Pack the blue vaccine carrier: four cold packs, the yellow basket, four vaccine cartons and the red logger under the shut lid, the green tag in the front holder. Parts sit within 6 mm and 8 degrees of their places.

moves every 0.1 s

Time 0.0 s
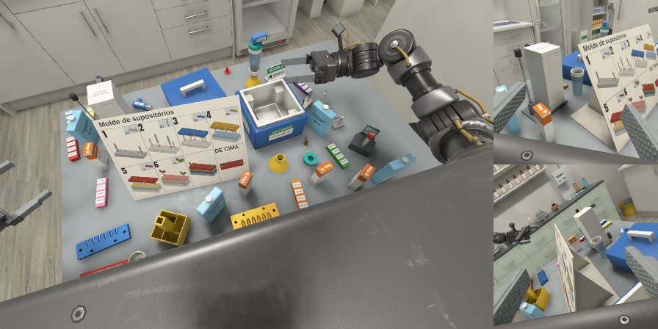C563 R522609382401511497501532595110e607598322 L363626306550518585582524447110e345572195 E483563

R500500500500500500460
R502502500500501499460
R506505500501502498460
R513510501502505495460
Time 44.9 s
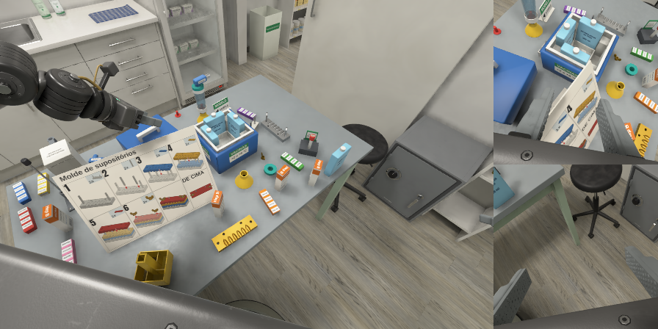C552 R667638317488573567598500518110e656556218 L430604372538574555583500444050e353559299 E513552

B499501579
B499501581
L499500499 B500501580
R500499500 B499501578
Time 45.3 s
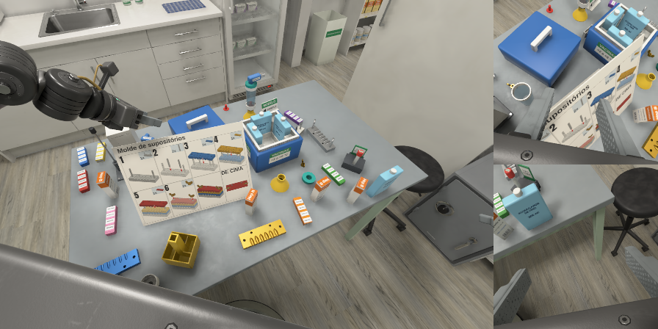C552 R666638317487573567598500519110e656556218 L430604372538574555583500444050e353559299 E513552

B499501573
B499501567
B499501560
B499501551
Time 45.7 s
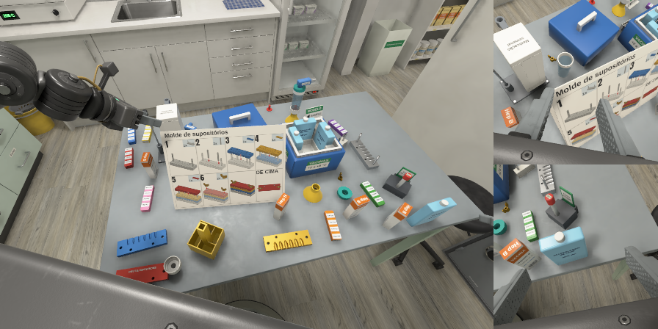C552 R666637317488573567598500519110e656556218 L429604371538574555583500444050e353559299 E513552

R501500499 B499501541
R501500498 L501499500 B499501530
L502499500 B499501518
R501501498 L502499500
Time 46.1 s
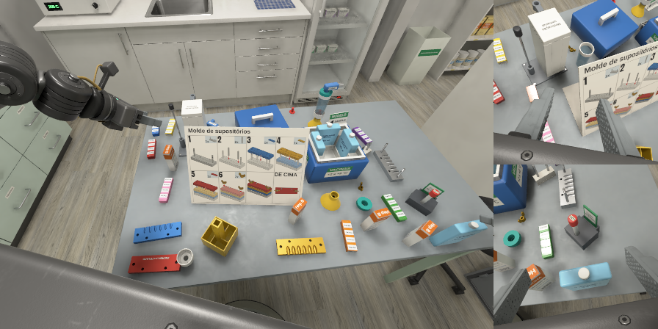C552 R667637317488573567598500519110e656556218 L430604372538574555583500444050e353559299 E513552

R502501498500501500500 L502500500
hold
hold
hold
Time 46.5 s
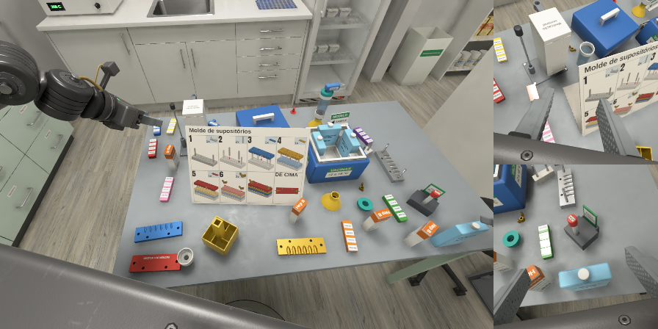C552 R667638317488573567598500518110e656556218 L430604372538574555583500444050e353559299 E513552

B500500500
E490500
E467500
E441500
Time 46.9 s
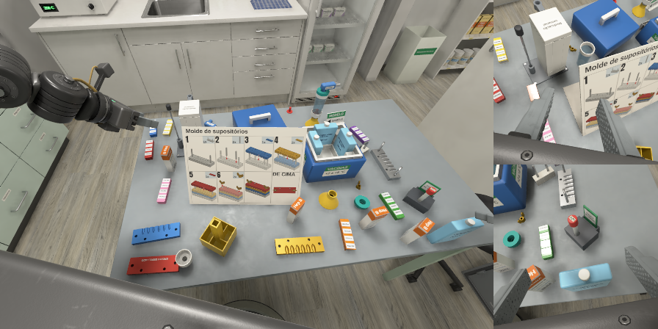C552 R663638323486573567598500522110e656556224 L424604369536574557585500447050e351559294 E511552

E427500
E436500
hold
hold
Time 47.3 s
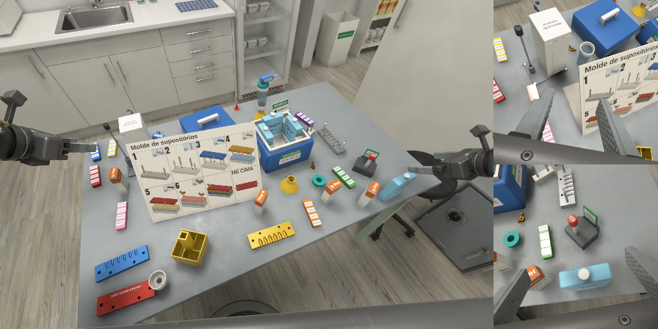C552 R633638364468573560588500547110e653556266 L391604345520574564596500471050e339559253 E495552

hold
hold
hold
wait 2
R500506499 L498506502499498500497
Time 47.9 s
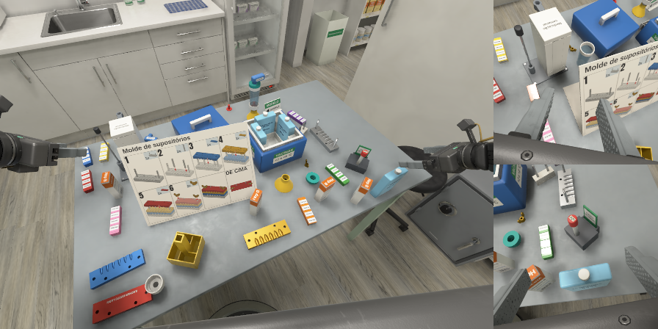C552 R630638367467573560587500549110e652556270 L388604343518574565596500473050e339559249 E494552

R501513498500501500500 L495513505496496501497
R502523497 L490523510492493502500
R504528496500501500500 L485531515489490502500
R504525496 L483539518487488502500
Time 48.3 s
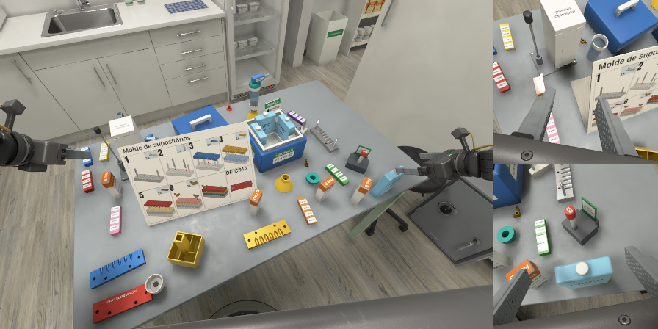C552 R631646366468573560588500548110e651558272 L385612346511580559598499482047e341562257 E494552

R502516498 L483540519486487502500
R501507499 L483540518486487502500
L482540518486487501500e518504537
L482540518486488500500e520502537
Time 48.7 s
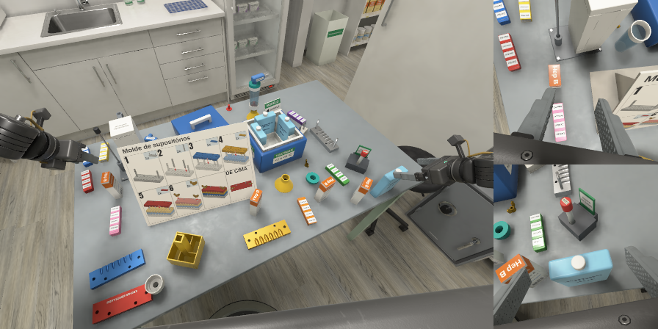C552 R632650365468573560588500547110e651559273 L377630354501591542600499501047e348567272 E494552

L483538518486488500500e522498538
L484539517486487499500
L484537518487487499500
L486535516488489498500
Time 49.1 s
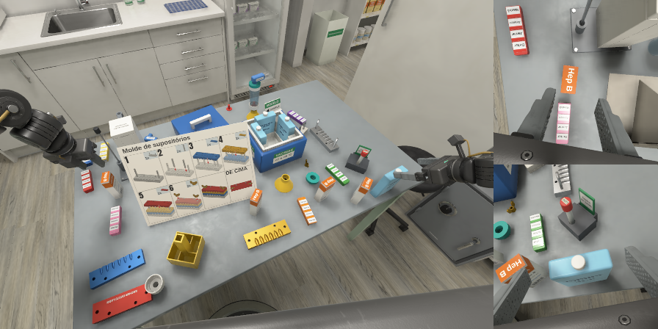C552 R632650365468573560588500547110e651559273 L370645361497597523598499519047e358568288 E494552

L488530514489491498500
L491520510493493499500
L495512506496495500500
R500500499 L498505502498498500500
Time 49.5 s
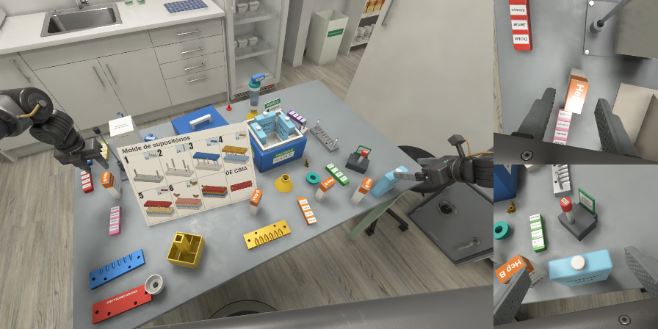C552 R632650365468573560588500547110e651559273 L367655365497599511596499529047e371571300 E494552

L499501500
hold
hold
hold
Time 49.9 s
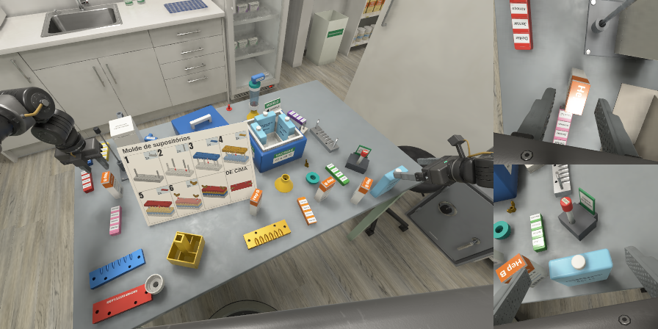C552 R632650365468573560588500547110e651559273 L366655366497599510596499529047e372571301 E494552

R498506503
R497513506500500500493
R496519508
R496522508
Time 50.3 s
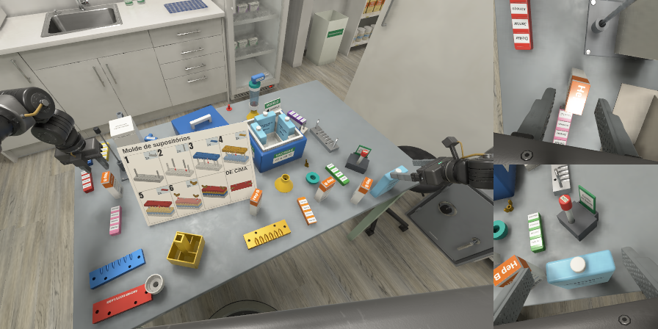C552 R631654367468573560588500547103e649562277 L366655366497599510596499529047e372571301 E494552

R497522507
R498519505
R498514502
R498509501
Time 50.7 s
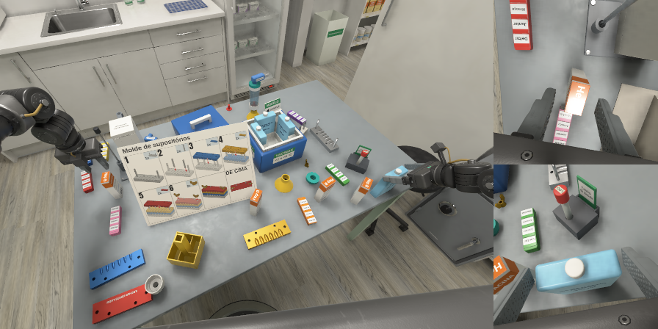C552 R629663369468573560588500548103e646566282 L366655366497599510596499529047e372571301 E494552

hold
R500501500 L500500500
hold
R500500500500500500460
R500500500500500500460
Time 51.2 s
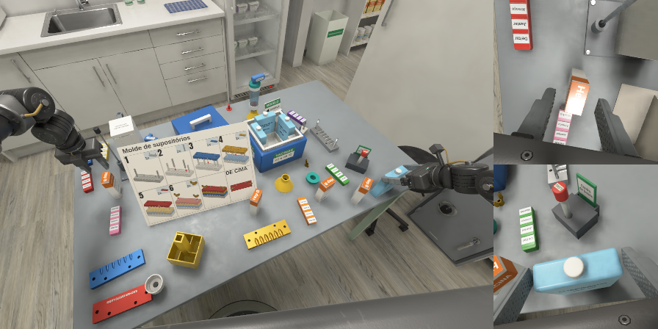C552 R630664370468573560588500547103e646567283 L366655366497599510596499529047e372571301 E494552

R500500500500500500460
R500499500500500500460
R500499500500500500490
R500499500500500500490
R500499500500500500490
hold
R499496500
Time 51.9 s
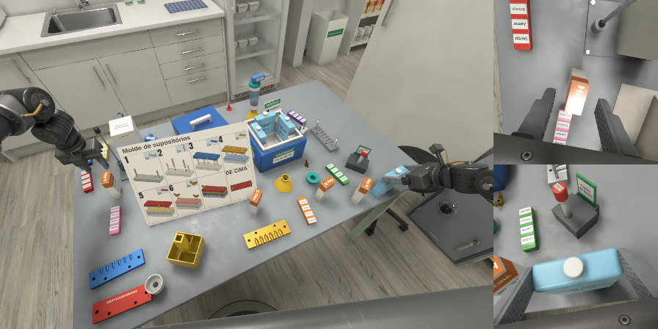C552 R630664370468573560588500547094e646567283 L366655366497599510596499529047e372571301 E494552

R499489500
R499476500
R498462500
R494451502
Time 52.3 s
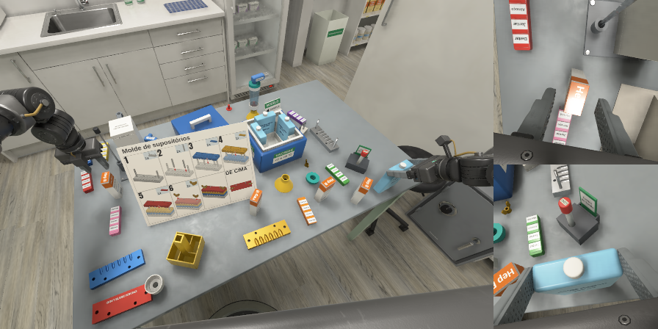C552 R629653370468574560588500547094e648562279 L366655366497599510596500529047e372571301 E494552

R487447505
R479449508
R472453512
R466458515500501501500e499488505
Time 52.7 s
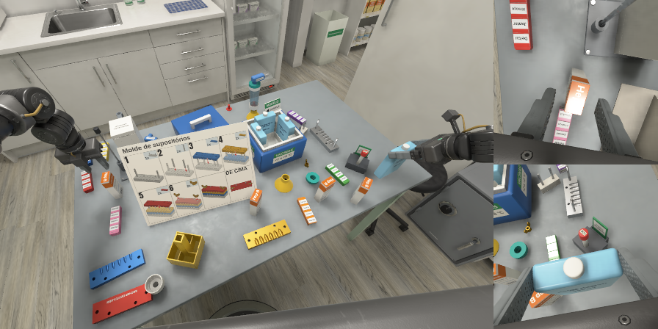C552 R620633373468574560588500547094e650556275 L366655366497599510596499529047e372571301 E494552

R462463517e496489513
R458467518501501500500e494490519
R456469518
R455473518
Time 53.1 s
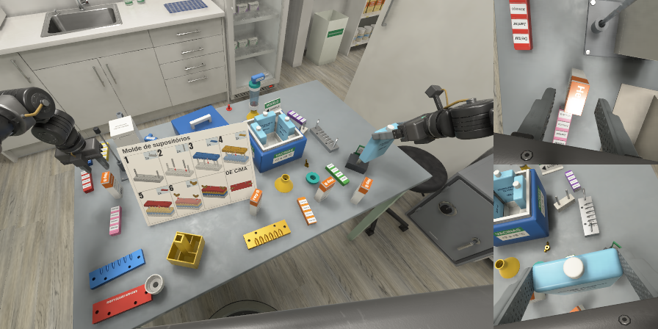C552 R603620380469573561589499546094e648552281 L366655366497599510596499529047e372571301 E494552

R453477519500501501500
R451482520
R450487521
R450493521
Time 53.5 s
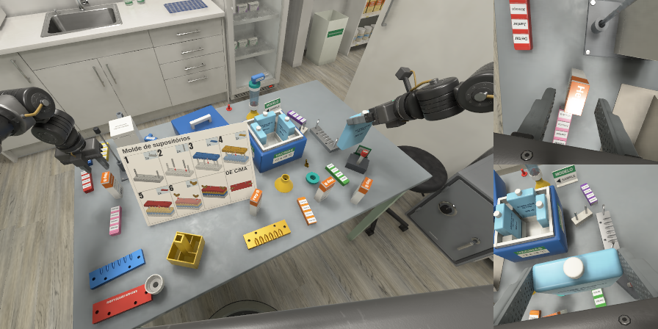C552 R583614389469573561589500545094e641549295 L366655366497599510596500529047e372571301 E494552

R449497521501501500500
R450500520e469497540
R449502520e466497539
R450503521
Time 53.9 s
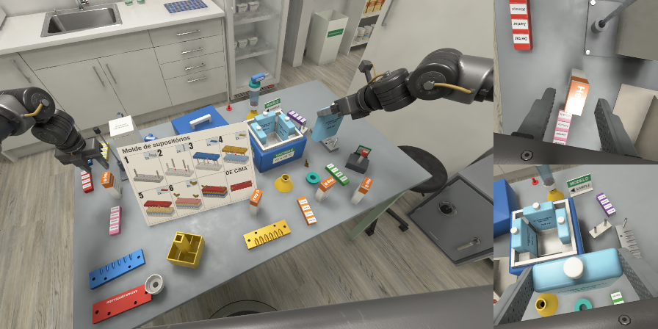C552 R562615398470573561590500544094e628549311 L366655366497599510596500529047e372571301 E494552

R450505520500501500500
R450506520
R450506520
R453506519
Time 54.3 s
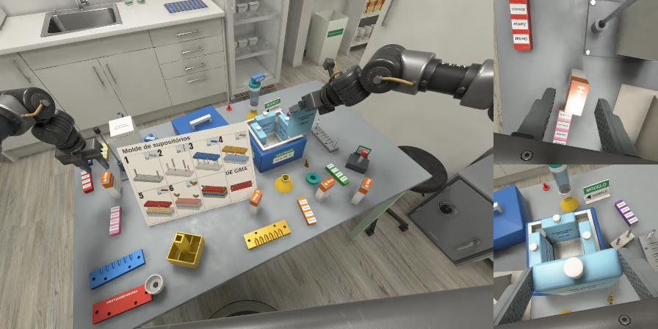C552 R541618406471573561590500543094e611550324 L366655366497599510596500529047e372571301 E494552

R459506516
R469504512
R480502507
R489500503
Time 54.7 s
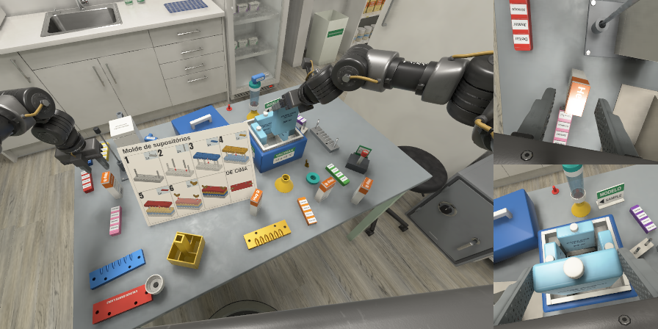C552 R529620411471573561590500543094e599553331 L367656366497599510596499529047e372571301 E494552

hold
hold
R501498500
hold
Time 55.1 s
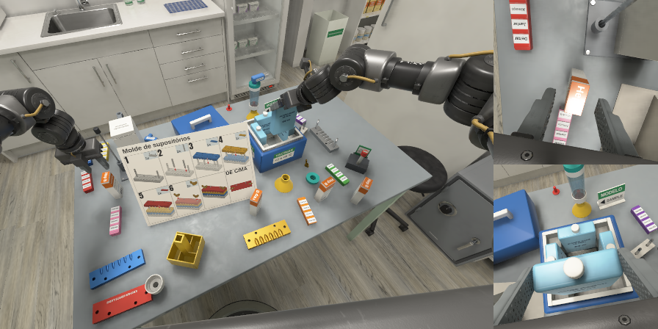C552 R529620411471573561590500543094e597553332 L366655366497599510596499529047e372571301 E494552

R500500500
R500506499e499501501 Le500500500
R501513499500501500500e499504501
R501520499
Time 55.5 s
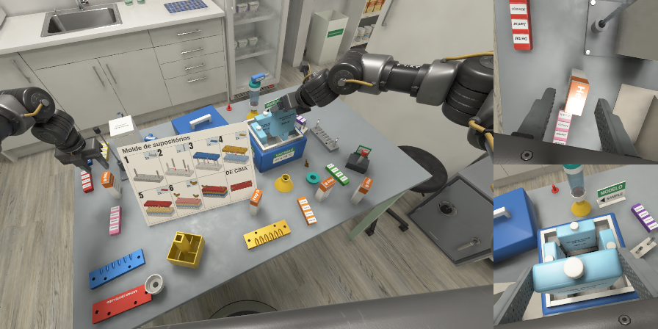C552 R529623411471573562590500543094e597553332 L366655366497599510596499529047e372570301 E494552

R501526499
R500529499
R500529498
R500528498
